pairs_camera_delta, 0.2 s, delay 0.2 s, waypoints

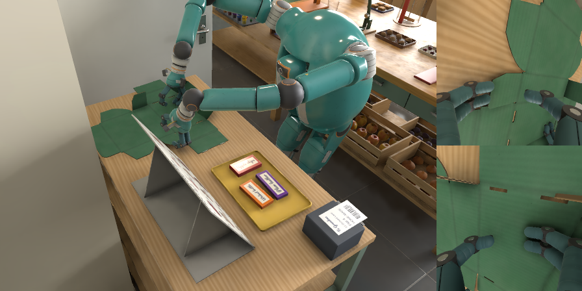R -200 -168 1527, -26 87 41, 61 -18 77, 44, tips 0 -31 130, 12 30 131, -12 30 131. L -175 -33 1344, -41 48 77, -61 -78 15, 47, tips 0 31 130, 12 -30 131, -12 -36 132. Base. Camera 888, 2 -76 -65

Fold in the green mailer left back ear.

R: position x=+0 y=+9 z=+8 rotation rx=-0.3 ry=+0.3 rz=+0.5 grip=+8 thumb thumb_x=+0 thumb_y=+1 thumb_z=+0 index index_x=+0 index_y=+3 index_z=+2 middle middle_x=+0 middle_y=+12 middle_z=+5 | L: position x=-10 y=-29 z=-5 rotation rx=+5.8 ry=-3.6 rz=+5.1 grip=-6 thumb thumb_x=+0 thumb_y=+0 thumb_z=+0 index index_x=+0 index_y=+0 index_z=+0 middle middle_x=+0 middle_y=+13 middle_z=-3 | base forward=+0 left=+0 turn_left=+0.0
